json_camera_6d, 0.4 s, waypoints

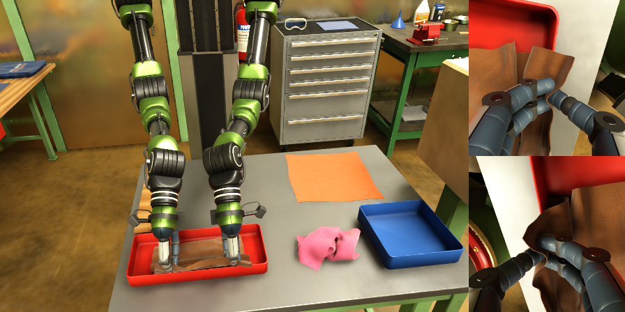R -152 254 812, 3 95 31, 1 -31 95, 0, tips 0 -9 144, 12 0 145, -12 0 145. L -4 242 821, 6 93 37, 12 36 -92, 0, tips 0 8 144, 12 -1 145, -12 1 146. Base. Camera 1560, -4 -84 -54
{"right": {"position": [-0.152, 0.254, 0.812], "rotation": [-0.999, 0.030, 0.017, 0.006, -0.307, 0.952], "gripper": 0.000, "thumb": [0.000, -0.009, 0.144], "index": [0.012, 0.000, 0.145], "middle": [-0.012, 0.000, 0.145]}, "left": {"position": [-0.004, 0.242, 0.821], "rotation": [0.991, -0.101, 0.087, 0.118, 0.364, -0.924], "gripper": 0.000, "thumb": [0.000, 0.008, 0.144], "index": [0.012, -0.001, 0.145], "middle": [-0.012, 0.001, 0.146]}, "base": [0.000, 0.000, 0.000]}

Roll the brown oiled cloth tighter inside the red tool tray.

{"right": {"position": [-0.152, 0.250, 0.808], "rotation": [-0.999, 0.031, 0.017, 0.006, -0.312, 0.950], "gripper": 0.000, "thumb": [0.000, 0.010, 0.133], "index": [0.012, -0.015, 0.137], "middle": [-0.012, -0.015, 0.137]}, "left": {"position": [-0.004, 0.237, 0.817], "rotation": [0.991, -0.101, 0.087, 0.118, 0.364, -0.924], "gripper": 0.000, "thumb": [0.000, -0.011, 0.133], "index": [0.012, 0.014, 0.138], "middle": [-0.012, 0.016, 0.137]}, "base": [0.000, 0.000, 0.000]}
